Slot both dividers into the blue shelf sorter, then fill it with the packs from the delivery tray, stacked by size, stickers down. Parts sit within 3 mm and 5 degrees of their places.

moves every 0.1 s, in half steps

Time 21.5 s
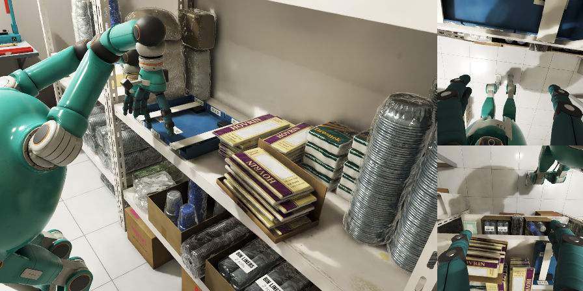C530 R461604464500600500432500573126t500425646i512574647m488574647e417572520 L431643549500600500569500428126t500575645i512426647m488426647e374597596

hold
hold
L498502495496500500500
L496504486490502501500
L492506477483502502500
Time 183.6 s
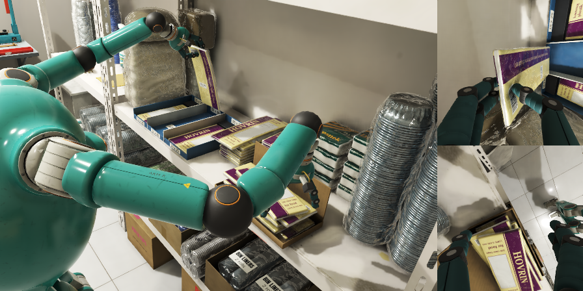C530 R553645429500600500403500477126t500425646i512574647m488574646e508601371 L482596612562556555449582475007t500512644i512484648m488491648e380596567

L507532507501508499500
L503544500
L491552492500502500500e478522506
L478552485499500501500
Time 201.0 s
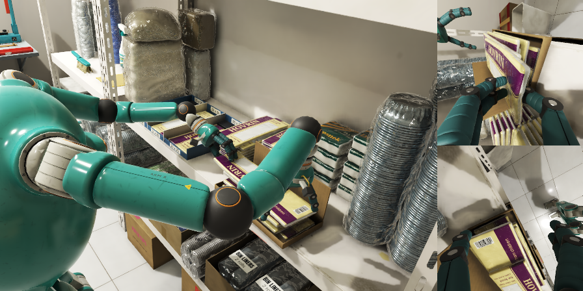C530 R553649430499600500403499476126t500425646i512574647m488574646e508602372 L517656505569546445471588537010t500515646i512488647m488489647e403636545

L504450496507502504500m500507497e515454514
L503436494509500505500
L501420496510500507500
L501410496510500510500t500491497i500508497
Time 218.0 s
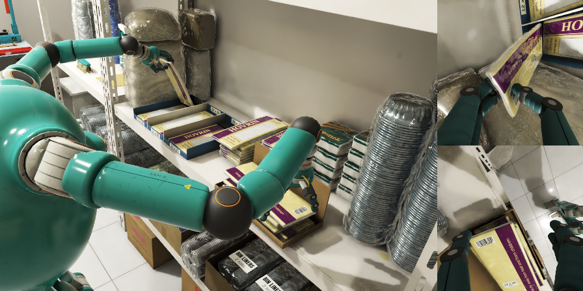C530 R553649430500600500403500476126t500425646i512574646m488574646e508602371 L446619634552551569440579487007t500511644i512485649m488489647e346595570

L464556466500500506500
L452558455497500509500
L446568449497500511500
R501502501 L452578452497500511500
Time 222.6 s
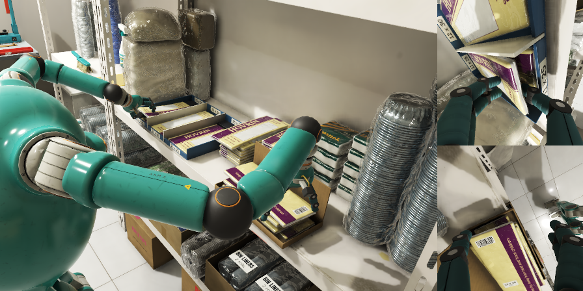C530 R553649430500600500403500476126t500425646i512574646m488574646e508602371 L427666612541561567426566486031t500525645i512476647m488478646e333605567

Li500500501
L500498500i500502500
L500496500t500499500
L500494500t500498500
L500494500
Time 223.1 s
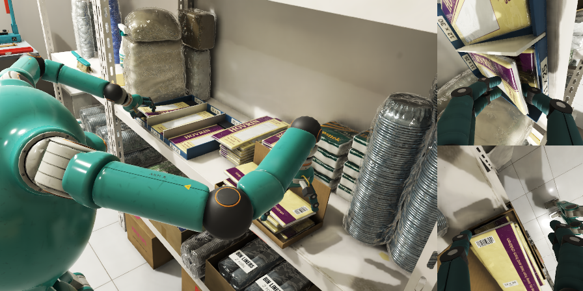C530 R553648430500600500403500476126t500425646i512574646m488574646e508602371 L427665612541561567426566486030t500525645i512478647m488478646e333604567

L500496500
L500496500t500498500
L500496500
L493496496
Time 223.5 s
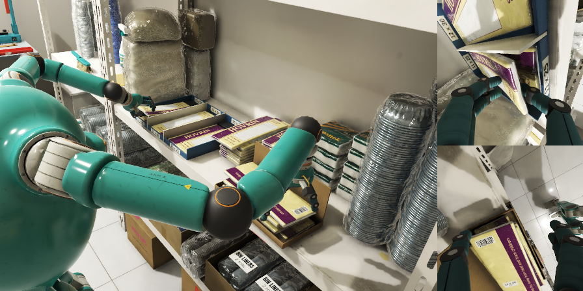C530 R553648430500600500403500476126t500425646i512574647m488574646e508602371 L427664612541561567426566486029t500523646i512478647m488478646e333604567

L454496464
L418496436
L436496448
L475500479
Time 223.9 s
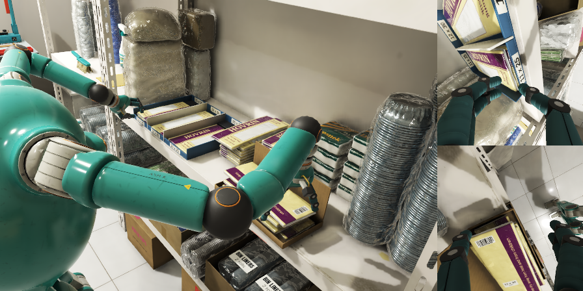C530 R553648430500600500403500476126t500425646i512574646m488574646e508602371 L415663603541561567426566486028t500523646i512478647m488478646e323596563

hold
Lt500501500
hold
hold
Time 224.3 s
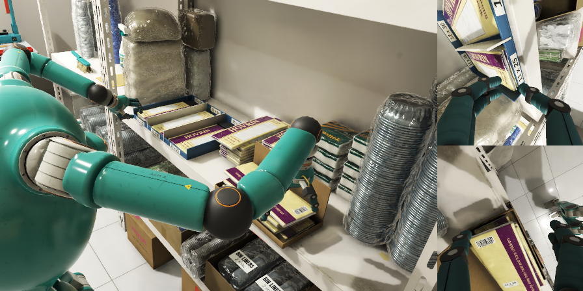C530 R553649430500600500403500476126t500425646i512574646m488574646e508602371 L415663603541561567426566486028t500523646i512478647m488478646e323596563

hold
hold
hold
hold
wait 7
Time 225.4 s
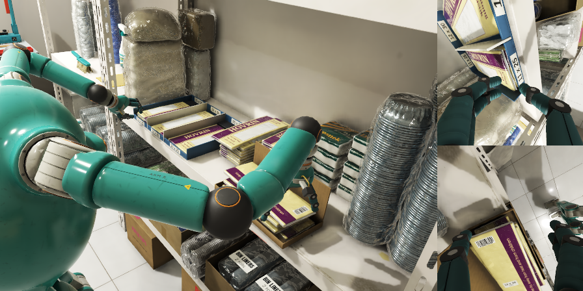C530 R553649430500600500403500476126t500425646i512574646m488574646e508602371 L415663603541561567426566486029t500524646i512478647m488478646e323596563

L503494494492498503500t500504500i500496500m500496500
L507488487483498506500t500506500i500494500m500494500
L511478477472496509500t500505500
L516472466465494514500
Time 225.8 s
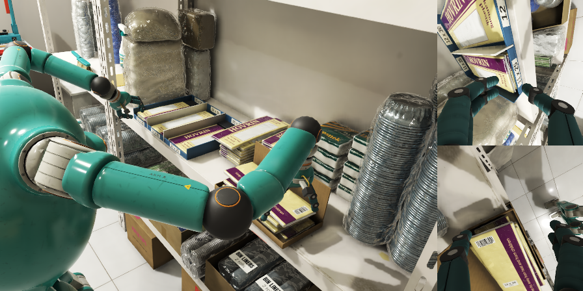C530 R553648430500600500403500476126t500425646i512574647m488574646e508602371 L417660599536573558423559474039t500529646i512473647m488473647e324594563

L527468451459496517500
L538472437461502518500e547498517
L549478425471510516500
L559488418481518515500
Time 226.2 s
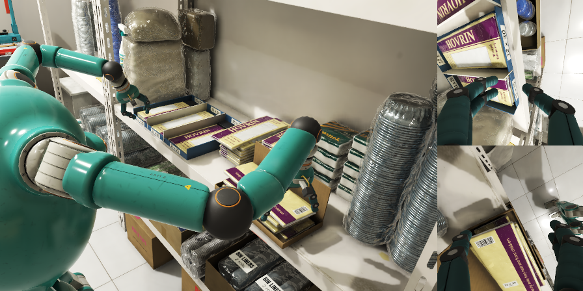C530 R553649430500600500403500476126t500425646i512574646m488574646e508602371 L425655584528589537416541465040t500529646i512472647m488472647e333593567

L567494412489524512500
L573498409496528510500
L574500407499530510500
L575500406499530510500
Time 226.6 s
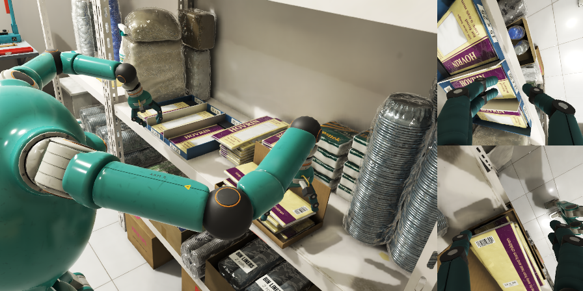C530 R553649430500600500403500476126t500425646i512574647m488574646e508602371 L441655564527592529407533483040t500529646i512472647m488472647e351601570

L575498409499530510500e603520499
L574500407499530510500
L574500407500530508500
L575500406499530507500
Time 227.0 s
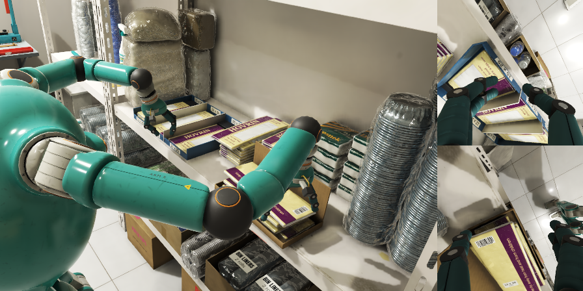C530 R553649430500600500403500476126t500425646i512574646m488574646e508602371 L457655544526594522404526504040t500529646i512472647m488472647e374606568

L575498409497530509500
L575498409497530509500
L574500413497532503500
L574500419494534497500
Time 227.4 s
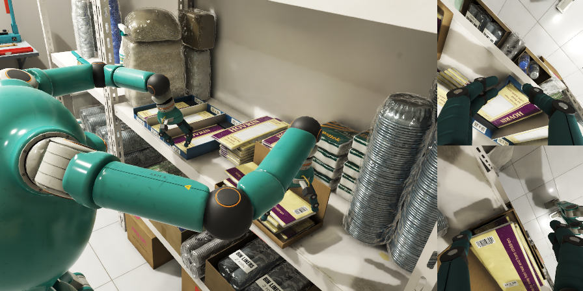C530 R553649430500600500403500476126t500425646i512574646m488574646e508602371 L473655525526595514406522526040t500529646i512472647m488472647e395608561

L572502436487534485500e538510475
L574502451478536474500
L573504467469538460500
L573508478462540450500
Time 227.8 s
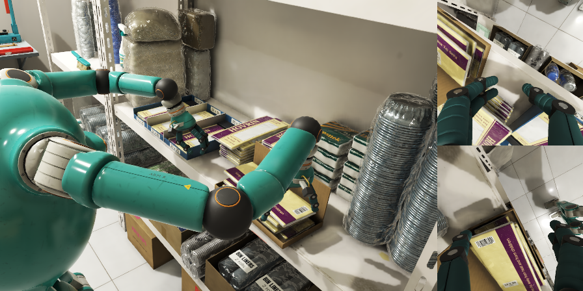C530 R553649430500600500403500476126t500425646i512574646m488574646e508602371 L490655514547588488423547544040t500529646i512472647m488472647e399613557

L573508490459540445500
L573506492459540445500
L573508495463534449500
L571510498471526458500
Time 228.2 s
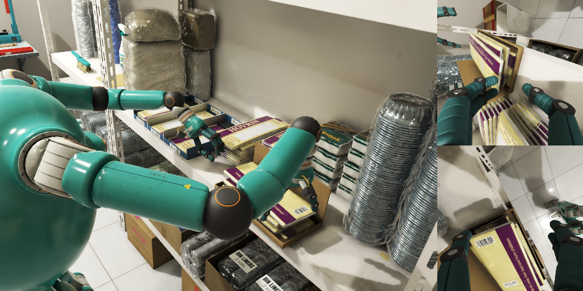C530 R553648430500600500403500476126t500425646i512574646m488574646e508602371 L506656511565558451459581542040t500529646i512472647m488472647e394629555

L564512500479518469500
L554512499488512481500
L537512499495506490500
L521506498
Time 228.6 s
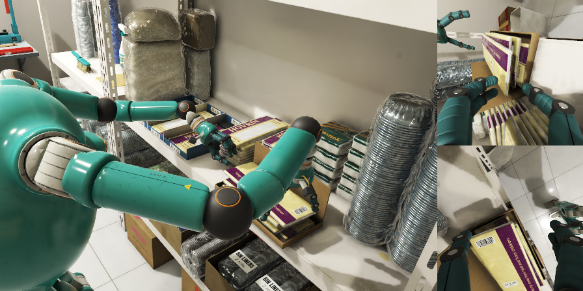C530 R553649430500600500403500476126t500425646i512574646m488574646e508602371 L516658510567546442472588538040t500529646i512472647m488472647e401636546

L510502501
L503502500
hold
hold
R497508500 L503502497
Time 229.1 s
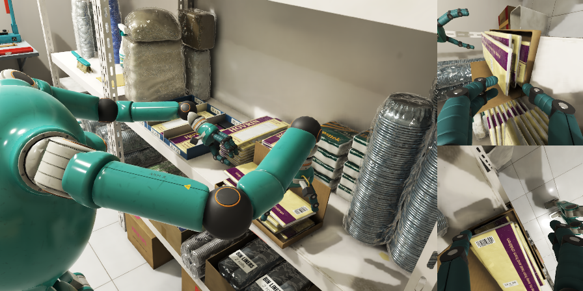C530 R553649430500600500403500476126t500425646i512574647m488574646e508602371 L517659510567546442472588538040t500529646i512472647m488472647e403636545

R493516499 L508502494500502500500
R487528496 L514504488500504500500
R486538495 L518506484500504500500
R483542498 L521508481500506500500
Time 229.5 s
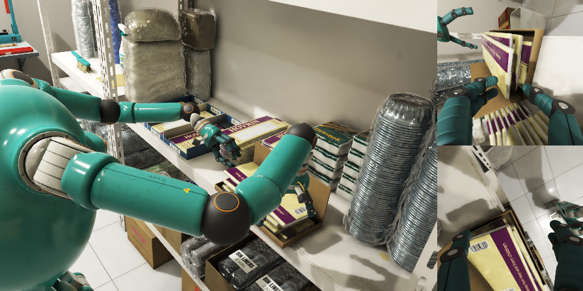C530 R551654429500600500403500476126t500425646i512574647m488574646e507604369 L519660508566546441473588538040t500529646i512472647m488472647e406636542

R482536502 L521508484500506500500
R482524510 L515506487500504500500
R481514520 L510504490
R477506533 L504502496501502499500
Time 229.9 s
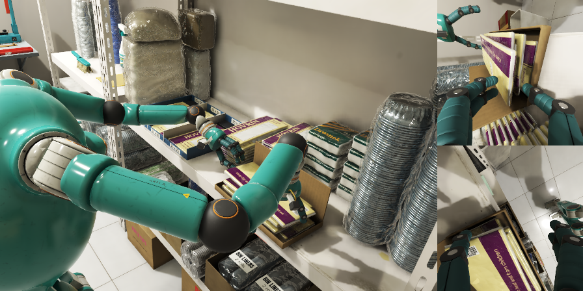C530 R547660431500600500403500477126t500424646i512574647m488574646e507607368 L522661505564546438474588539040t500529646i512472647m488472647e410635538

R473502540500500500500
R473500543t500501500
R476500537
R481502529t500502500
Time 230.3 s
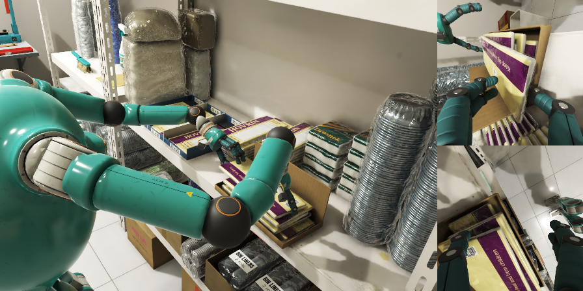C530 R542660439501600500403501477126t500423645i512574646m488574646e508609373 L523661505564546438475588540040t500529646i512472647m488472647e411635538

R488502519
Rt500503501
hold
R499500501
Rt500504501
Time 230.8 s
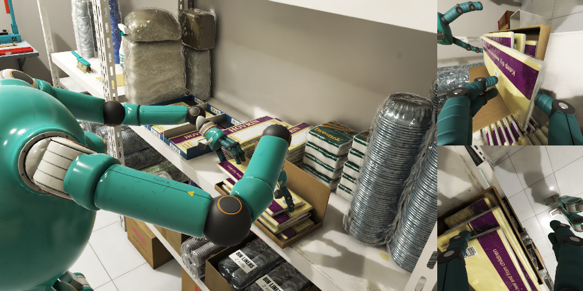C530 R541660441501600500403501477126t500424645i512574646m488574646e509609374 L523661505564546438475588540040t500529646i512472647m488472647e411635538

Rt500504502
hold
hold
hold
Lt500499500
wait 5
Rt500504501 Lt500500499
hold
hold
hold
hold
Rt500502501 Lt500500501
hold
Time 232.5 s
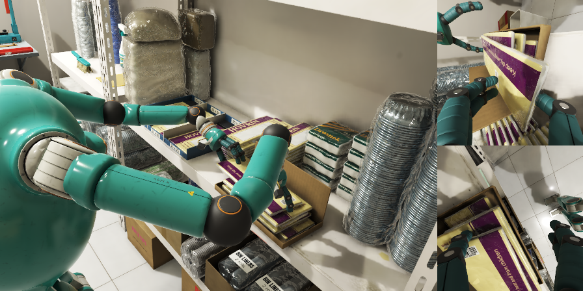C530 R540660442501600500403501477126t500426645i512574646m488574646e509609374 L523661505564546438475588540040t500529646i512472647m488472647e411635538

hold
hold
Rt500502501
hold
Rt500501501
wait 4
Lt500499500i500501500m500501500
R501500499 L500500503t500495500i500505500m500505500
R504498496 L499500504
R511494488 L494500506t500495500i500505500m500505500
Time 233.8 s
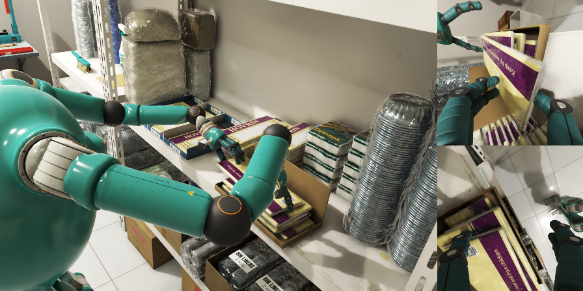C530 R541660441501600500403501477126t500426646i512574646m488574646e508609374 L522661505564546438475588540033t500526646i512475647m488475646e410635538

R516488480 L492500509499500501500t500494500i500505500m500505500
R528482471t500499499 L492500509t500494500i500505500m500505500
R534476467 L495500509t500494500i500505500m500505500
R539474465 L496500507t500494500i500505500m500505500
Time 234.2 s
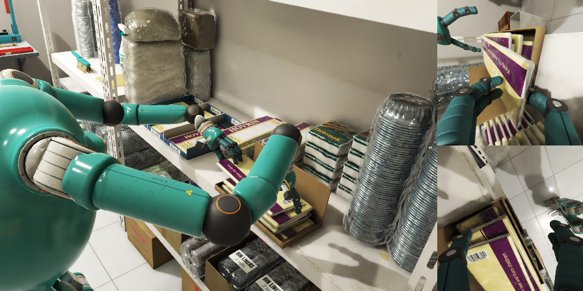C530 R546656436500600500403500477126t500426646i512574646m488574646e508606372 L521661507564546438475588539022t500520646i512481647m488481646e409636539

R537474466 L497500506t500494500i500505500m500505500
R530480474 Lt500494500i500505500m500505500
R519486483 L497500503t500494500i500505500m500505500
R510494490 Lt500493499i500506499m500505500
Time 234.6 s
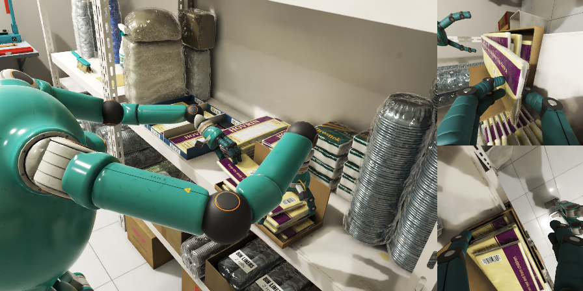C530 R552652430500600500403500477126t500425645i512574647m488574646e508604371 L520661507564546438475588539013t500515647i512484647m488485647e409636539

R503498497 Lt500497499i500507499m500506500
L499500501500502500500i500508499m500507499
Li500503499m500508499
Lm500508499
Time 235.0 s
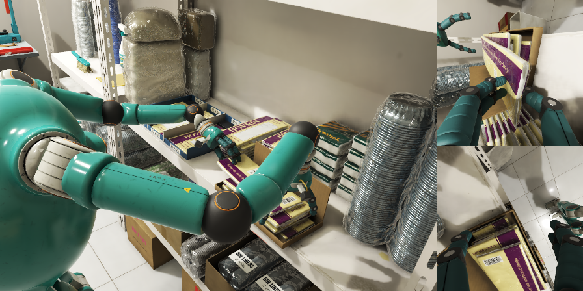C530 R553651429500600500403500477126t500425645i512574646m488574646e508604371 L520661508563546437475589539012t500516647i512486648m488488648e409636539

Lt500494497i500505498m500504498
Lt500490496i500508497m500506497
Lt500486494i500511496m500509495
Lt500486494i500511496m500510496
hold
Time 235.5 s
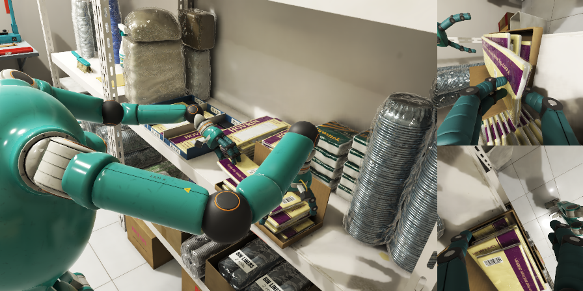C530 R553652430500600500403500477126t500425645i512574647m488574646e508604371 L520661508563545437475589539009t500514646i512488647m488488647e409636539

Lt500487495
hold
L500502503
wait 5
L501492501
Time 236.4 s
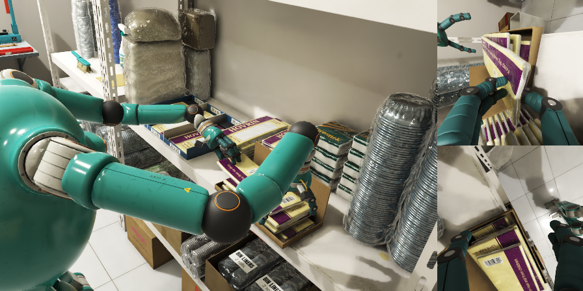C530 R553652430500600500403500477126t500425645i512574646m488574646e508604371 L520661508563545437475589539008t500513646i512488647m488488647e409636539

L503484500504500501500t500489496i500509497
L501472499506500503500i500508497m500509497
L501460496506500503500t500490496e505468518
L503444494507500504500m500508497
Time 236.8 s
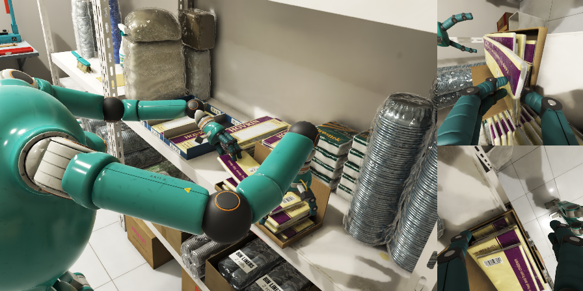C530 R553652430500600500403500477126t500425645i512574647m488574646e508604371 L521656508562548439474587542008t500514646i512489647m488488647e409632542

L504430496507500504500
L504414496509500505500t500491497i500507498
L503404497510500507500
L503394497510500507500
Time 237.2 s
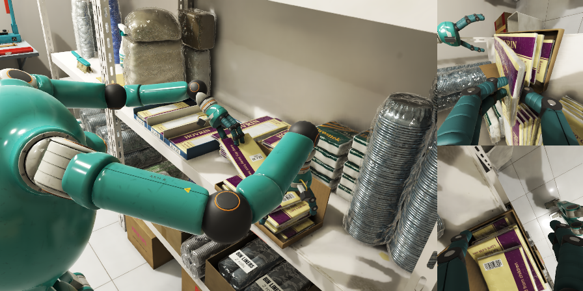C530 R553651430500600500403500477126t500425645i512574646m488574646e508604371 L521639507561555442470583547007t500513646i512490647m488488647e413620545

L501388496509500505500
R500500500 L498384496509502505500m500508497e518414501
L491384495510502507500
L480392492513502507500
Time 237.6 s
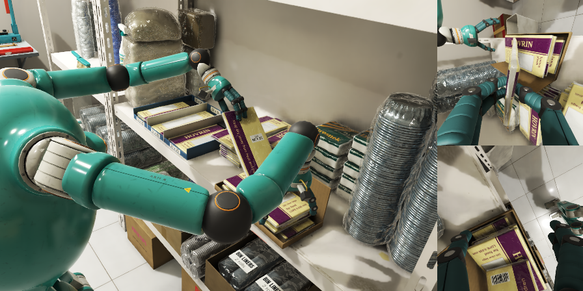C530 R553651430500600500403500477126t500425645i512574646m488574646e508604371 L521615506557561446467578553006t500512646i512490647m488488648e417602545

L469406490514502508500
L457418487517506508500
L446428484520508511500
L437444488524514509500
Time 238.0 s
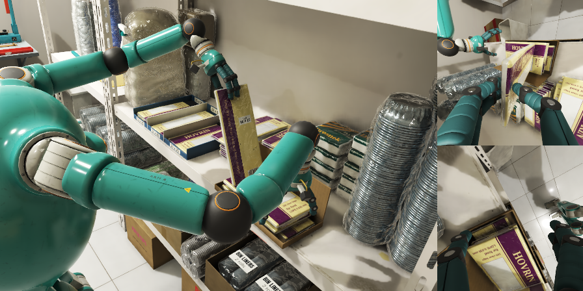C530 R553652430500600500403500477126t500425645i512574647m488574646e508604371 L512597503551572453464568564007t500512646i512490647m488487648e416588545

L433460489527520509500
L428476495530526509500
L426488499534530508500e480462509
L431498506537538508500e482466508
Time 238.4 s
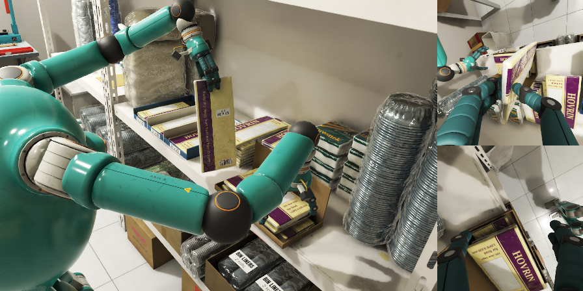C530 R553652430500600500403500477126t500425645i512574646m488574646e508604371 L497591502539584463473549583007t500512646i512490647m488487648e413579547

Re501492499 L435502513538542506500
L441510524538546503500
L446510537540550502500
L445510547542550499500
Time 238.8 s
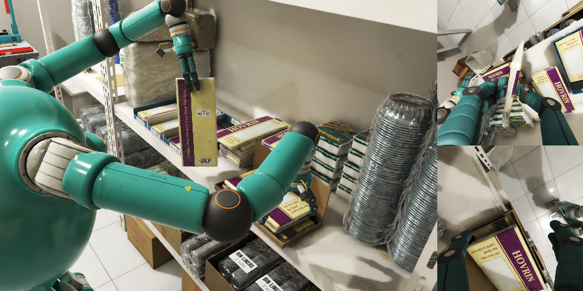C530 R553652430500600500403500477126t500425645i512574647m488574646e508603370 L483593508526594478503522598006t500513646i512491646m488487648e409575549

L443508554542548496500
L441504562542548493500e440480534
L438498568541546489500e422472539
L438488577542542485500e413480542
